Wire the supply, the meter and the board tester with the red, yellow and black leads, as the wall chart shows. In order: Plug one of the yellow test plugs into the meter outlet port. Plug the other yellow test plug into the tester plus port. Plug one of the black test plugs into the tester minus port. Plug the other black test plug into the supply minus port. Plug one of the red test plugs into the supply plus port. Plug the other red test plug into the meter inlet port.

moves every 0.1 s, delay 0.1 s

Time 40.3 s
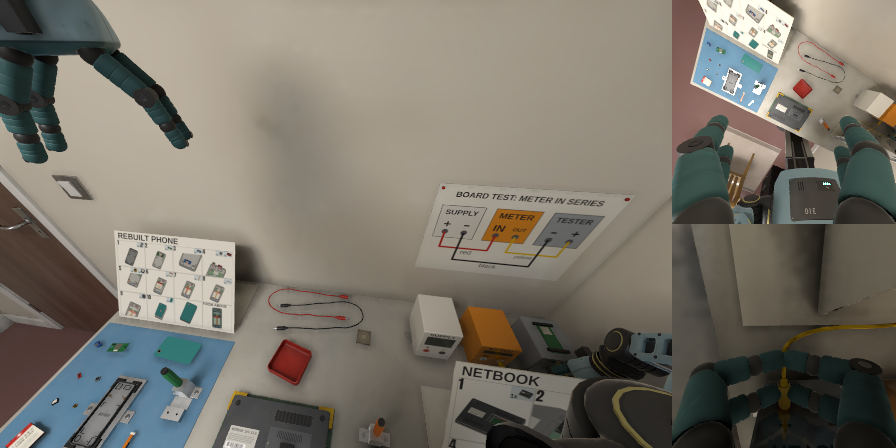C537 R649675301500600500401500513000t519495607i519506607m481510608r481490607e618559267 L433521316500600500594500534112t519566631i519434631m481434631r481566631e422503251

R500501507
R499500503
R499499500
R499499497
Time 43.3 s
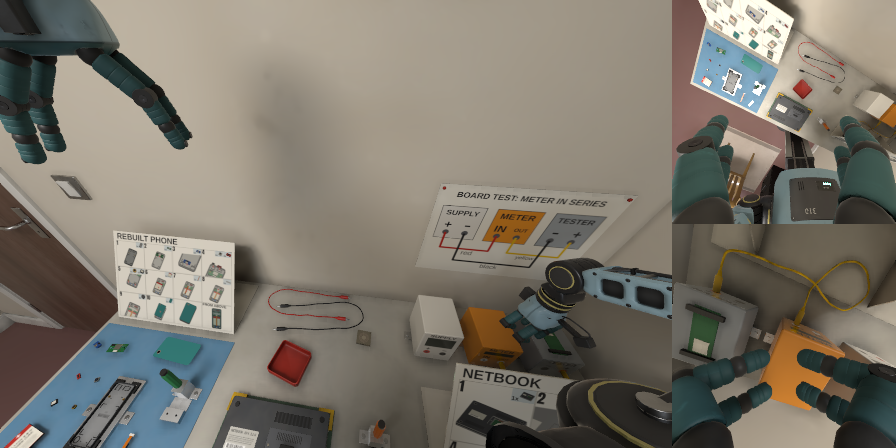C538 R611643323501600498405500469022t519480609i519519609m481519609r481481609e618546260 L433521316500600500594500534112t519566631i519434631m481434631r481566631e422503249

R428491522502481501500
R428492521501481500500
R428494520501481500500
R427495520501480500500
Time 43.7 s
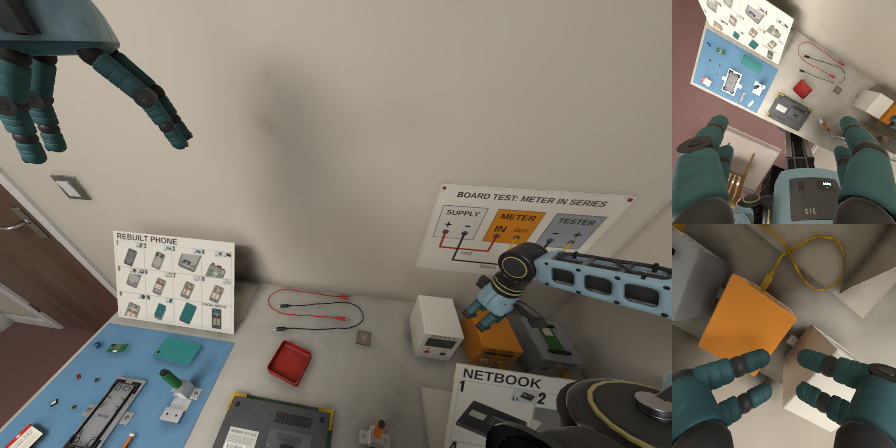C538 R588641330501600499414500450022t519480609i519519609m481519609r481481609e617551269 L433521316500600500594500534112t519566631i519434631m481434631r481566631e422503249

R427497520501480501500
R427500520501480501500
R427503519501480500500
R428508519501480500500
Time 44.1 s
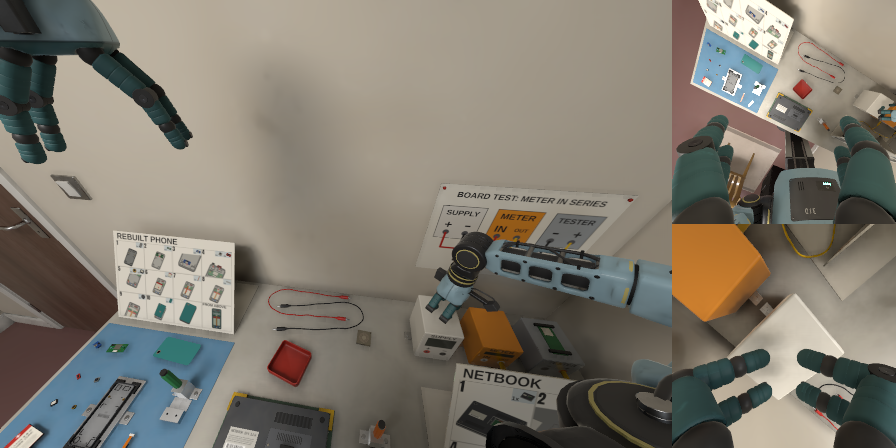C538 R565641337501600500427500432022t519480609i519519609m481519609r481481609e613561282 L433521315500600500594500534112t519566631i519434631m481434631r481566631e422503249

R428512519501480500500
R430518519501480500500
R431523519501480501500
R433528518501480501500e450531540
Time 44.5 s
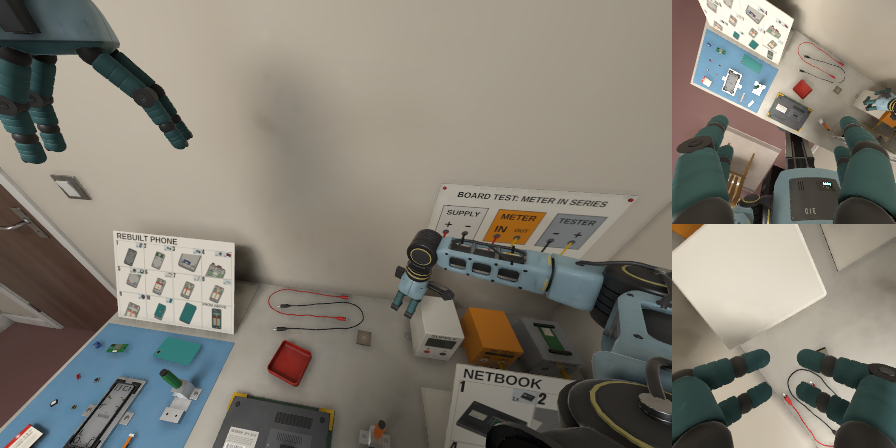C538 R543646343501600500443500418022t519480609i519519609m481519609r481481609e601573297 L433521315500600500594500534112t519566631i519434631m481434631r481566631e422503249

R435531518501480501500
R437534519501480500500
R438536519501481500500
R439539520501481500500
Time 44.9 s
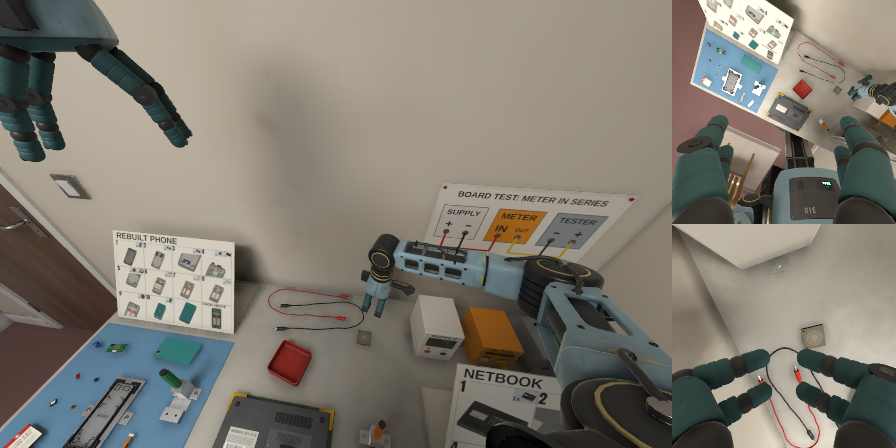C538 R520658350501600499465500406022t519480609i519519609m481519609r481481609e583581307 L433520315500600500594500534112t519566631i519434631m481434631r481566631e423503249

R441539521501481501500
R447537520502483501500
R453533519502485501500
R464526515502488501500
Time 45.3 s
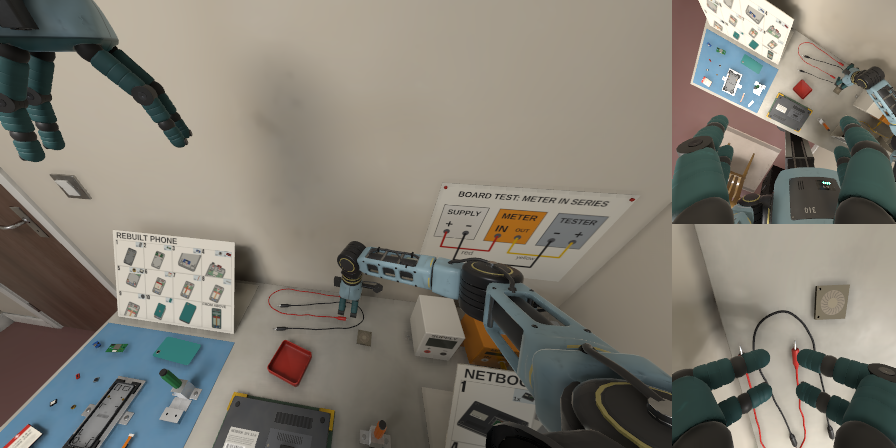C538 R505668356500600499481499402022t519480609i519519609m481519609r481481609e562588311 L433520315500600500594500534112t519566631i519434631m481434631r481566631e423503249

R474519511502491501500
R486511506
R494506503
R499502501501499500500
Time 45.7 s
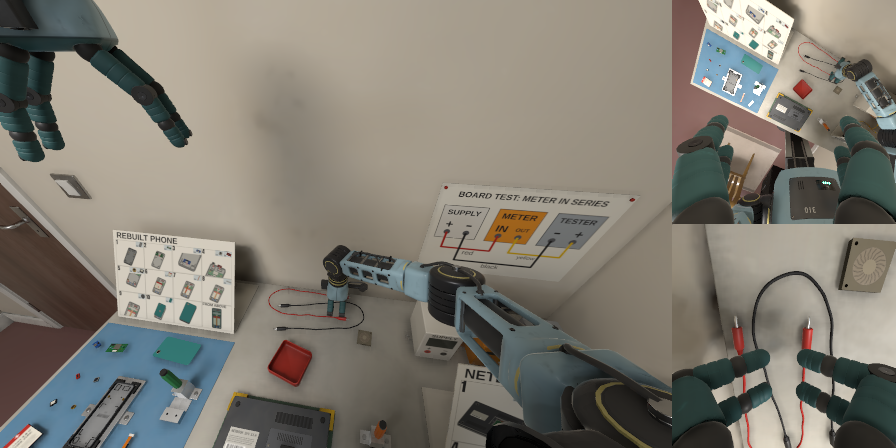C538 R499673359500600500489500401022t519480609i519519609m481519609r481481609e553590311 L433520315500600500594500534112t519566631i519434631m481434631r481566631e423503249

hold
hold
hold
B501501501
B505508506
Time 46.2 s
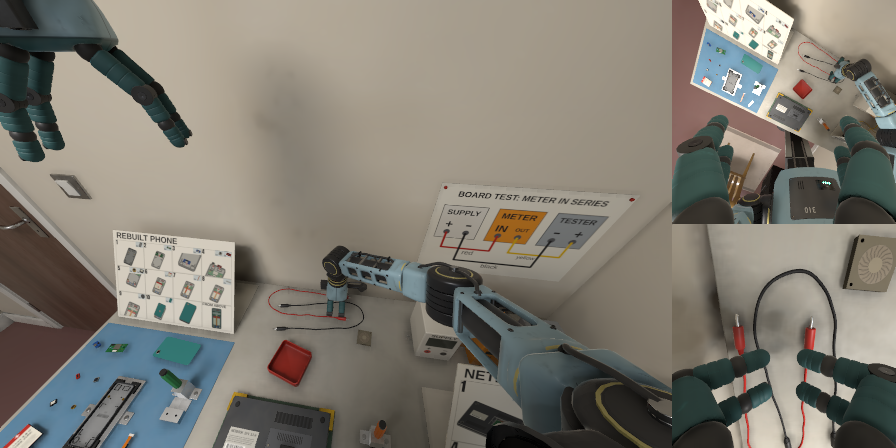C538 R498674359500600500489500401022t519480609i519519609m481519609r481481609e552590311 L433520315500600500594500534112t519566631i519434631m481434631r481566631e423503249

B513520515
B521533523
B525541529
B525541529
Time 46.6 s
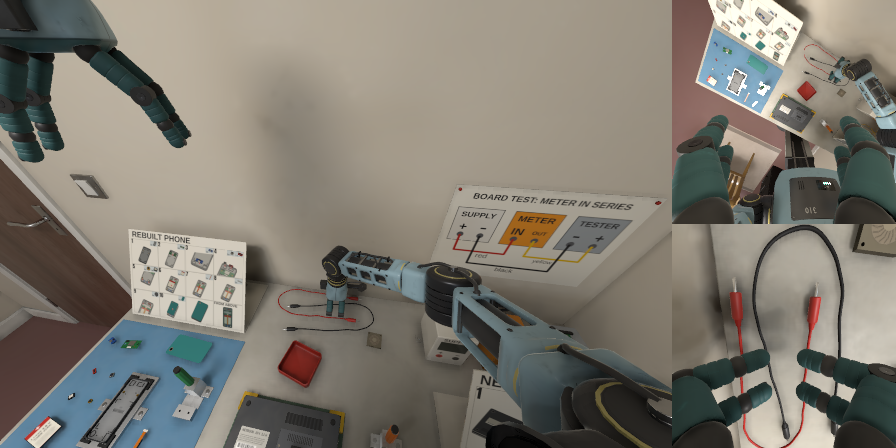C538 R496673360499600500489500401022t519480609i519519609m481519609r481481609e544590313 L432520316500600500594500534112t519566631i519434631m481434631r481566631e416503249

B521534525
B513521515
hold
hold
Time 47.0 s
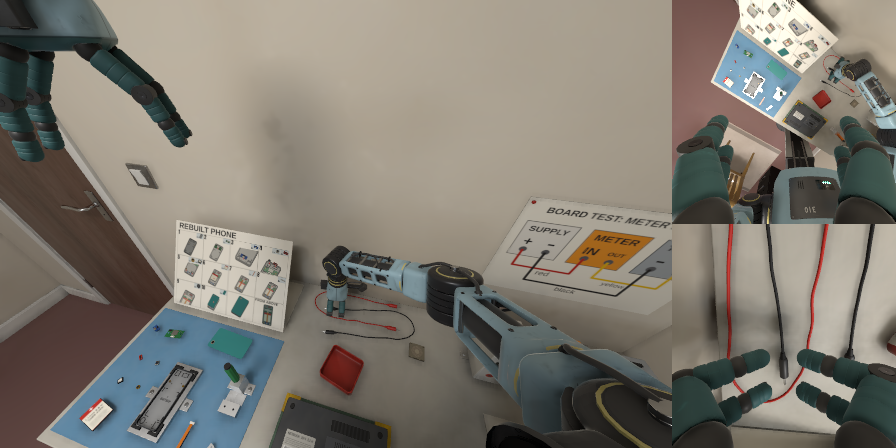C538 R501673359501600500489500401022t519480609i519519609m481519609r481481609e557590311 L435521315501600500594499534112t519566631i519434631m481434631r481566631e427502248

hold
hold
hold
hold
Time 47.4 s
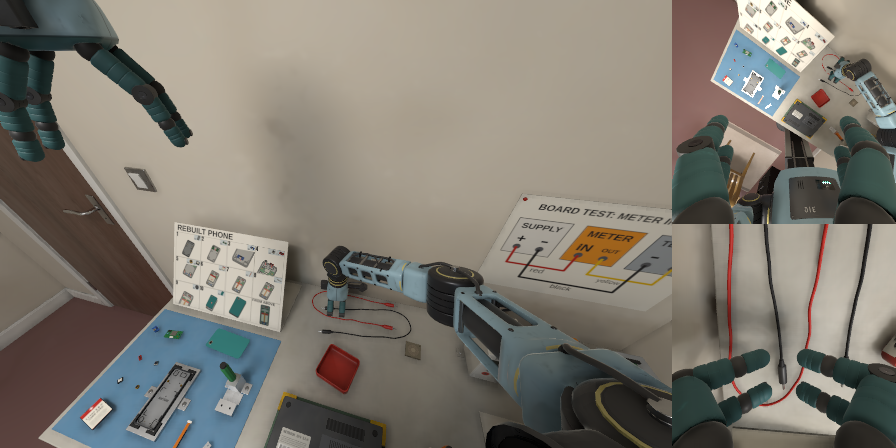C538 R498674359500600500489500401022t519480609i519519609m481519609r481481609e550590312 L433520315500600500594500534112t519566631i519434631m481434631r481566631e421503249

hold
hold
hold
hold
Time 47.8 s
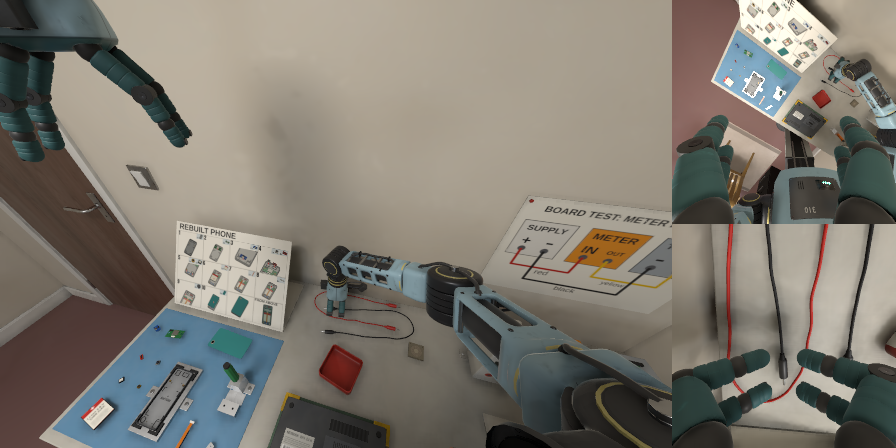C538 R499673359500600500489500401022t519480609i519519609m481519609r481481609e552590311 L434520315500600500594500534112t519566631i519434631m481434631r481566631e423503249

hold
hold
hold
R501502499
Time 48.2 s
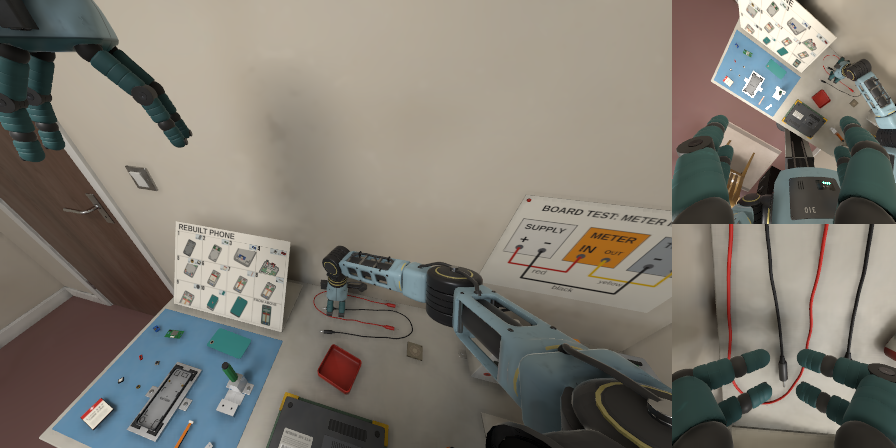C538 R499674359500600500489500401022t519480609i519519609m481519609r481481609e552590311 L433520315500600500594500534112t519566631i519434631m481434631r481566631e423503249

R502506499500499500500
R502509499500498500500
R502510500
R501511500500498500500
